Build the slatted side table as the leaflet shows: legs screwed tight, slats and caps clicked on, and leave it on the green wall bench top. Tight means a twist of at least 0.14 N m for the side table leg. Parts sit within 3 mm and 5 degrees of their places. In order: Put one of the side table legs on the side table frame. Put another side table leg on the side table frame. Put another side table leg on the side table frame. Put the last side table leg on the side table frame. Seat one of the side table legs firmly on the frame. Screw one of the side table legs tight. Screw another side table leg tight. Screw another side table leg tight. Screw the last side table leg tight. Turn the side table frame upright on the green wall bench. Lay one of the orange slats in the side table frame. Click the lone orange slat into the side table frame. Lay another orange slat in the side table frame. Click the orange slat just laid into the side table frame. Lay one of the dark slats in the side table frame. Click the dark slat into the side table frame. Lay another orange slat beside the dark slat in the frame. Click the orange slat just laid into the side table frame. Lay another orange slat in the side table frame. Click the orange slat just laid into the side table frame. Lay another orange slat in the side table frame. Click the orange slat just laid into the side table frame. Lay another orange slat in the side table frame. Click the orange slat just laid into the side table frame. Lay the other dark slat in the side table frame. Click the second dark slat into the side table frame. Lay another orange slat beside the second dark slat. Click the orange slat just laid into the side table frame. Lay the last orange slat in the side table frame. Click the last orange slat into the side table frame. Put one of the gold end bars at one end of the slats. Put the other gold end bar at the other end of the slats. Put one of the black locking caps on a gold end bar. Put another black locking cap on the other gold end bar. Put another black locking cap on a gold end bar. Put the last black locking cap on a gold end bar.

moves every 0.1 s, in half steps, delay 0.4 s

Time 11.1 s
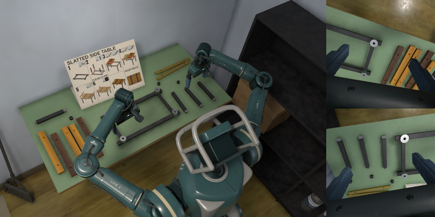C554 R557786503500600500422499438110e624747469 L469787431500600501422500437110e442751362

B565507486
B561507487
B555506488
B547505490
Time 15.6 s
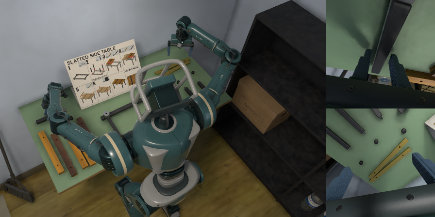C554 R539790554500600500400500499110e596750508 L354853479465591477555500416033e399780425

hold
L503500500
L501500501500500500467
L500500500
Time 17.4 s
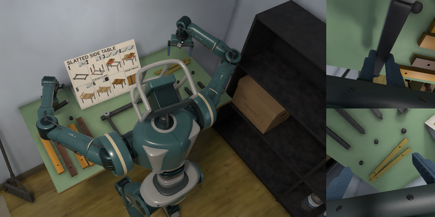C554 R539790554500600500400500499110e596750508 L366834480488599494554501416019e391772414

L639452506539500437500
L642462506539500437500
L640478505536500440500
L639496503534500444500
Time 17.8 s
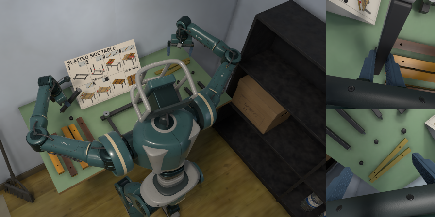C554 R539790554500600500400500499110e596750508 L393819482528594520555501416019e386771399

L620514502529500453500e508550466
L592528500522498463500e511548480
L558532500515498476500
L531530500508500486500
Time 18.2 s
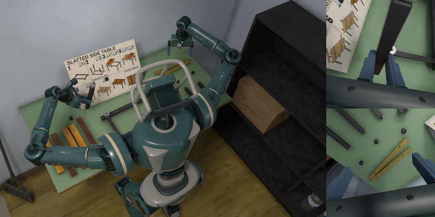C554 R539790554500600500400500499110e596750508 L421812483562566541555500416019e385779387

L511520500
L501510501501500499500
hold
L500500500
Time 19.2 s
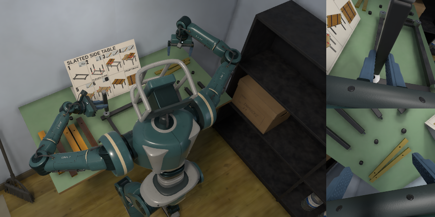C554 R539790554500600500400500499110e596750508 L439820484575542550555500417019e388791382

L499506499
L500508500
L499510501
L500510500
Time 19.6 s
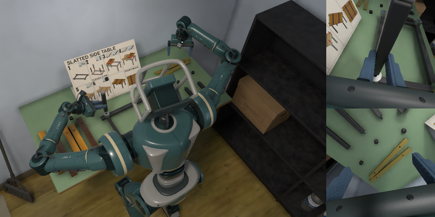C554 R539790554500600500400500499110e596750508 L437821484575542550555500417019e388792382

L500510500499500499500
L500510500
L500500500500500500500
hold
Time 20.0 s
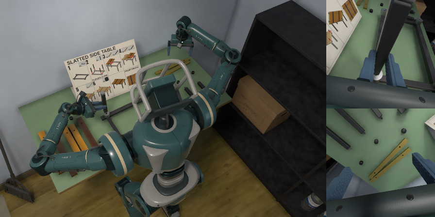C554 R539790554500600500400500499110e596750508 L437822484575542550555500417019e388792382

hold
hold
hold
hold
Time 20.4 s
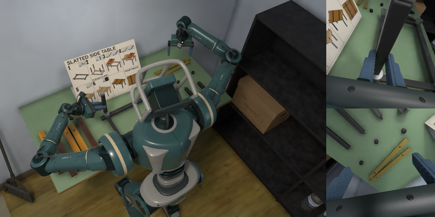C554 R539790553500600500400500499110e596750508 L437823484576542550555500417019e388793382

L501500499500500500514
hold
hold
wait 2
L490494493
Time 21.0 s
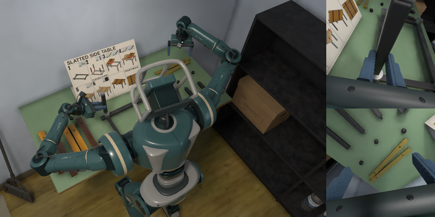C554 R539790554500600500400500499110e596750508 L437823484576542550555500417024e388793382

L474486483
L454476470487494499500
L440470461467486496500
L421464452443472492500
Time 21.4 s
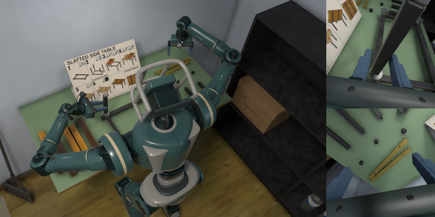C554 R539790554500600500400500499110e596750508 L437823484576542550555500417033e388793382

L409462445422456491500
L403460442412442493500
L406462442409434493500
L407466443412428496500
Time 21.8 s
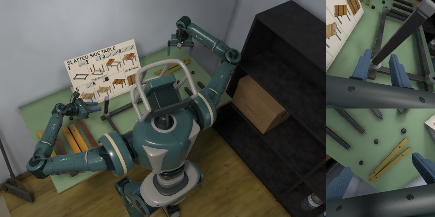C554 R539790554500600500400500499110e596750508 L429819478574546549559491420033e387788376

L410466446419424500500
L409464448424418504500
L411466448429414507500
L409466448435408512500
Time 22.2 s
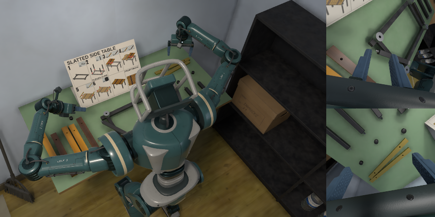C554 R539790553500600500400500499110e596750508 L409810466560569541580451466033e385775369

L407464446442406516500
L404462444449404521500e501468501
L400462442455404523500
L407464446466416523500
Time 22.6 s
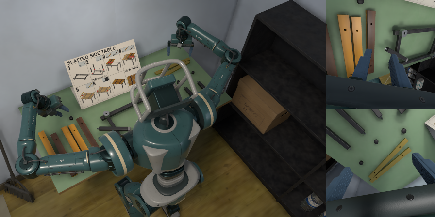C554 R539790554500600500400500499110e596750508 L391803455539588527577453542033e385768368

L420470453476430522500
L441478466483452517500
L463488478490474510500
L480494489496488504500
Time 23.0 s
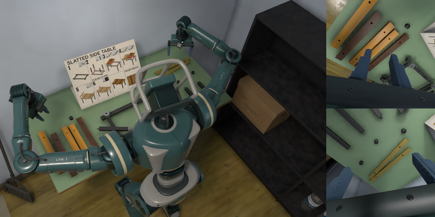C554 R539790554500600500400500499110e596750508 L371795443514598510532486594033e385762369

hold
hold
hold
hold
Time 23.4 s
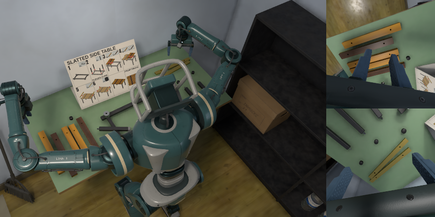C554 R539790554500600500400500499110e596750508 L358790435501600500495500600033e385759369

hold
B499498500
B496493500
B491487500
B487480500
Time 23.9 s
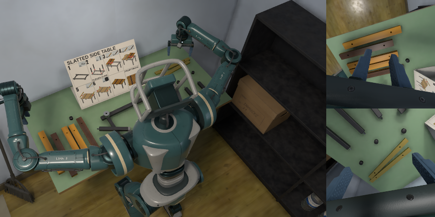C554 R539790554500600500400500499110e596750508 L357790434501600500493500600033e385759369

B483474501
B481469501
B478466501
B478464500
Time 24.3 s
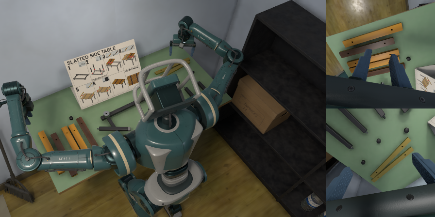C554 R543790554500600500400500499110e599750508 L361790434501600500494500600033e388759369

B477463500
B478465500
B479468501
B482472501
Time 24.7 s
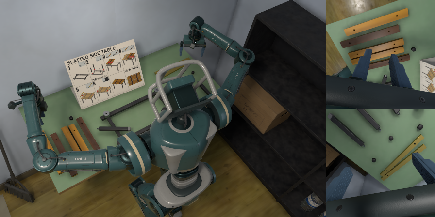C554 R558790554500600500400500498110e613750509 L377790434501600500493500600033e402759369

B486478501
B490484500
B493490500
hold
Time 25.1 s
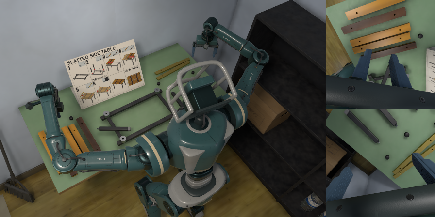C554 R575790554500600500400500498110e631750509 L394790434501600500493500600033e420759369

hold
hold
hold
hold
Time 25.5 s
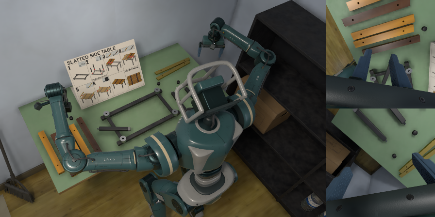C554 R582790554500600500400500498110e639750509 L401790434500600500493500600033e429759369

hold
hold
R487512485500500500460
R473524468501498501460
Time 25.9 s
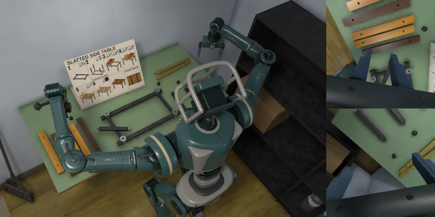C554 R582790554500600500400500498110e639750509 L401790434501600500493500600033e429759369

R454542450506492503460
R441554434511484505460
R435564426516476510460
R435568426521470512460
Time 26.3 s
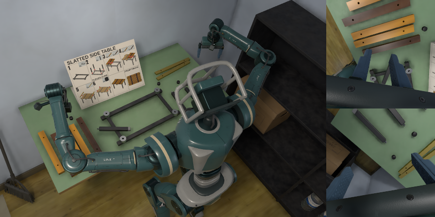C554 R580792552500600500400500498103e640750509 L401790434501600500493500600033e429759369

R437572427527468512461e506512500
R437578427528466511500
R440578433528466508500
R444584437527466507500
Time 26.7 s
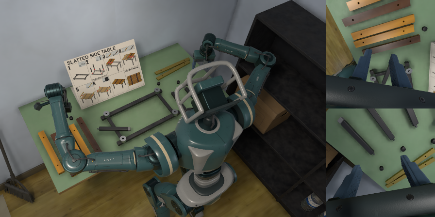C554 R568803539495599509401497485067e641753509 L401790434501600500493500600033e429759369

R447586446524472507500
R451588456520478505500
R459578471511488503500
R469564486e449522521
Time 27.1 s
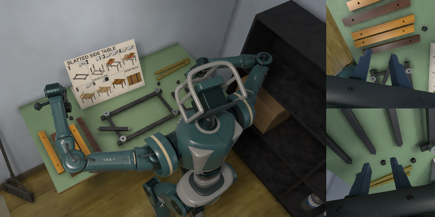C554 R555820525485595528408497461032e639756511 L401790434501600500493500600033e429759369

R480546497
R490528504
R496514504
hold
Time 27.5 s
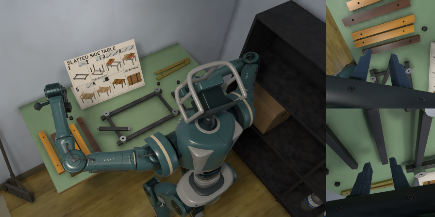C554 R546837517479591536414500449032e627763517 L401790434501600500493500600033e429759369

hold
hold
hold
R500516508500502500500
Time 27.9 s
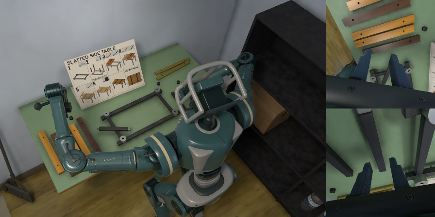C554 R544842518479591536414500450032e622765519 L401790434501600500493500600033e429759369

R499534518500504500500
R496544521500504500500
R493540518
R495534514500502500500
R496524510
R499514504
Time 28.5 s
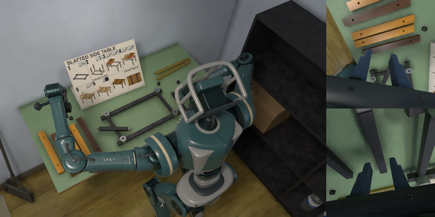C554 R544845519479591537413500451032e621767519 L401790434501600500493500600033e429759369

hold
R500500500
hold
hold
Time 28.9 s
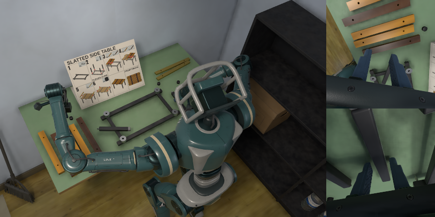C554 R542853523480591537412500452032e619770519 L401790434501600500493500600033e429759369

hold
R500500500500500500467
hold
hold
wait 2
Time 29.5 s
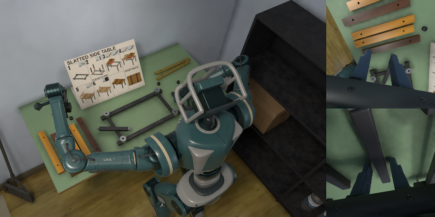C554 R542853523480591537412500452032e619771519 L401790434501600500493500600033e429759369

hold
R500488500
R499466499
R486438489
R468418472e476458505
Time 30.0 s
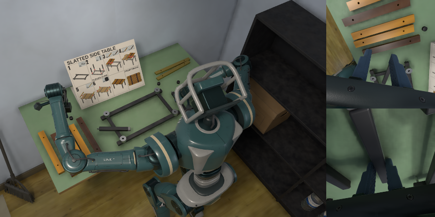C554 R542853523480591537412500452019e619770519 L401790434501600500493500600033e429759369

R446412453493506507500e459456508
R427420435481518520500
R415432421465530533500
R410442412454538542500
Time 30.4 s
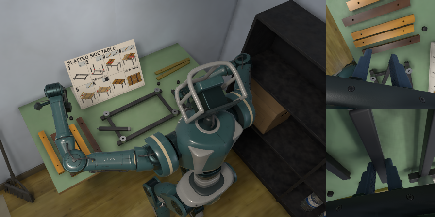C554 R540844521479591537412500452019e619768519 L401790434501600500493500600033e429759369

R404448407446542545500
R401456404437546542500e458526504
R401462404430546538500e455532501
R402464403424544535500e456548499
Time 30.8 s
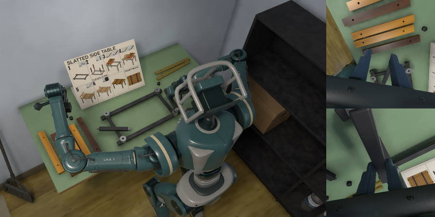C554 R525828507469592526408478468019e611762521 L401790434501600500493500600033e429759369

R402468403420542531500e453558496
R401474398416540524500
R402480397415534518500
R404484398415530513500
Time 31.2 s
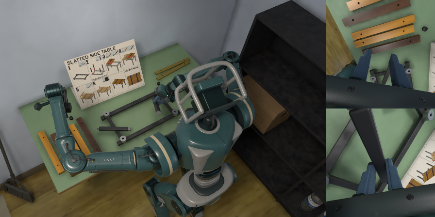C554 R505820487447585499416448515019e602766522 L401790434501600500493500600033e429760369

R409492404421524510500
R414502405428518505500e433586454
R427512418442512502500e440572453
R445522436460508501500e454554458
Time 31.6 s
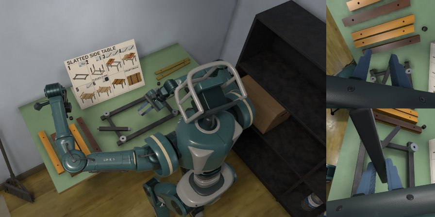C554 R484814466431566470434461565019e589780520 L401790434501600500493500600033e429759369

R465526458479504502500e473540468
R484524479493502502500
R494520492
hold
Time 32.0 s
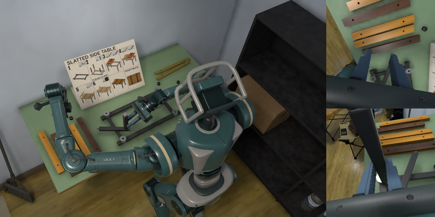C554 R468815448425545452444495583019e576797511 L401790434501600500493500600033e429760369

hold
hold
R501502501
R504506504
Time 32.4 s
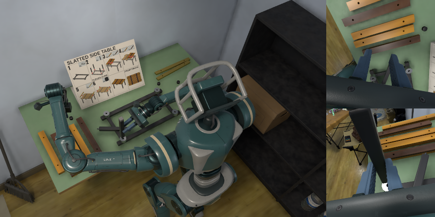C554 R464820443424542450445500584019e572803506 L401790434501600500493500600033e429759369

R504508504
R503510503
R501512501
R500512500
R500512500
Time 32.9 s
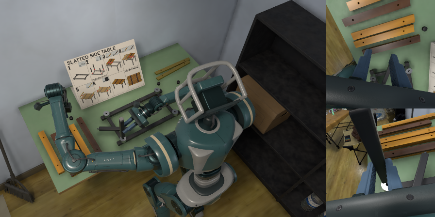C554 R465821444424542450445500584019e572803506 L401790434501600500493500600033e429759369

R500510500
R500510500
R500510500
R500512500
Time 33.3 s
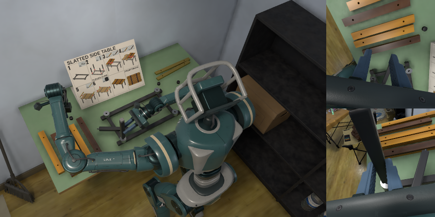C554 R465823444424542450445500584019e573804506 L401790434501600500493500600033e429759369

R500512500
R500500500
hold
hold
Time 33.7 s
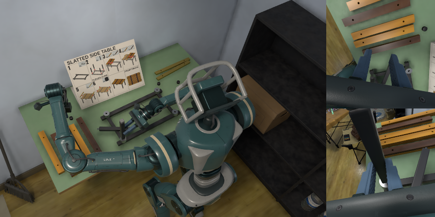C554 R465825444424542450445500584019e573805506 L401790434501600500493500600033e429759369

hold
hold
hold
R500500500500500500514
hold
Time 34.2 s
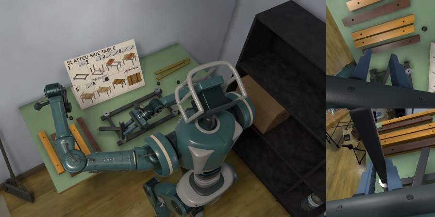C554 R465825444424542450445500584019e573805506 L401790434501600500493500600033e429759369

hold
hold
R501498501
R514492511
R531484522
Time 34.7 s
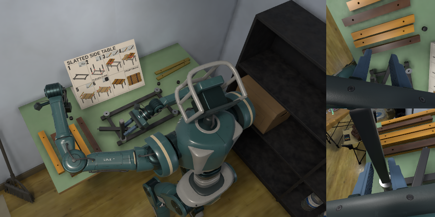C554 R465825444424542450445500584032e573805506 L401790434501600500493500600033e429759369

R549478533
R563478544
R582482560
R594488569500500500500
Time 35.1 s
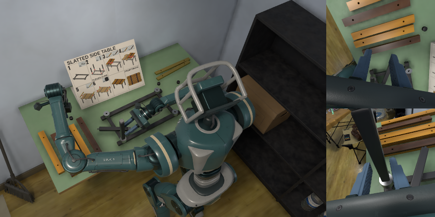C554 R467824446424542450445500584033e574805506 L401790434501600500493500600033e429759369

R603494578
R603500580506500500500
R603506583531494502500e620452505
R603512583559488502500
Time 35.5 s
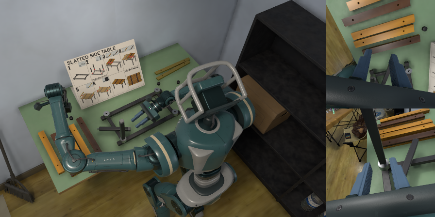C554 R482820456424542451445500584033e589801513 L401790434501600500493500600033e429759369

R602516585578480500500
R606520589588474496500
R606522592593466490500
R606524592596460484500
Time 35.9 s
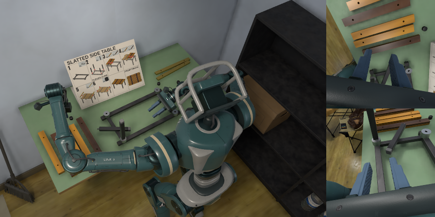C554 R503820473425548456444487582033e615793516 L401790434501600500493500600033e429759369

R608526593596454476500
R609530594591450469500
R608532596584448462500
R608536596579446456500
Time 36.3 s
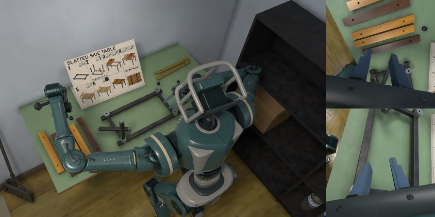C554 R525824491434572480429448547033e634781513 L401790434501600500493500600033e429759369

R598538589566450455500
R590540582556456457500
R572542567540466464500
R552540550528476471500e507496496
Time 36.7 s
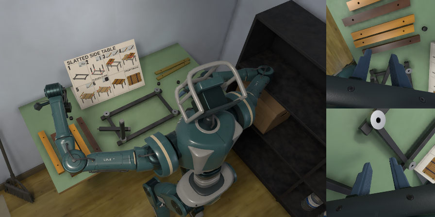C554 R548830510454588511412456485033e647774506 L401790434501600500493500600033e429759369

R527532532517486483500
R507522518507494493500
R500514506
hold
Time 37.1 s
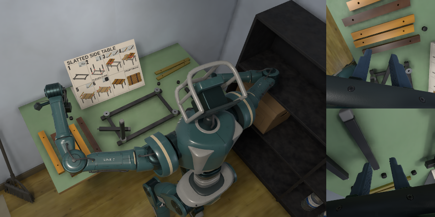C554 R565838525473591532414492449033e653773501 L401790434501600500493500600033e429759369

hold
hold
R499518507
R495534514
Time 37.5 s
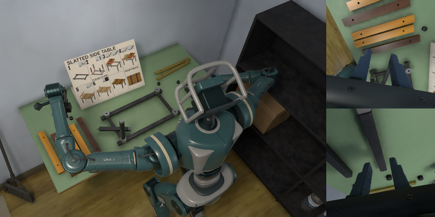C554 R567842529477591535416499445033e652773502 L401790434501600500493500600033e429759369

R493544516
R493540516
R493532513
R494522509
R496512504
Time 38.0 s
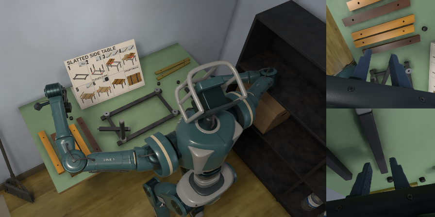C554 R566845530477591535416499446033e651774503 L401790434501600500493500600033e429759369

hold
hold
hold
R501500499500500500467
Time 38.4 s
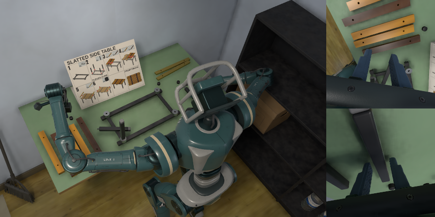C554 R565852533477591535416499446033e648777505 L401790434501600500493500600033e429759369

hold
hold
hold
hold
hold
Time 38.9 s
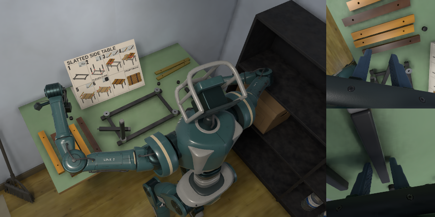C554 R565853533477591535416499446028e648777505 L401790434501600500493500600033e429759369

R500488500499502501500
R497466500493506507500
R489438492481520520500
R473412479460538539500
R461402465440552548500
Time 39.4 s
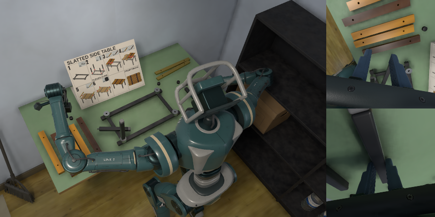C554 R565853533477591535416499446019e648777505 L401790434501600500493500600033e429759369

R453404457427556549500
R448414447420556545500
R445422439413554538500
R445434430409550531500
